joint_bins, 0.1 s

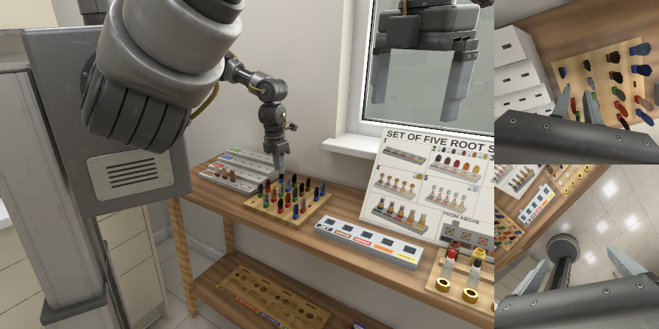R joints -30 140 50 117 -74 40 157, 430 -324 471, 0 0 -100, 0 -100 0, 110. L joints 84 36 -107 98 -67 -13 -31, 531 267 102, 12 0 -99, -3 -100 0, 25. Torso joints 826. Base. Camera 54 -639 584, 33 85 -41, 92 -38 -6

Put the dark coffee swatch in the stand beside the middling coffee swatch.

128 128 128 128 128 128 128 255 127 117 129 115 125 129 147 57 128 128 128 128
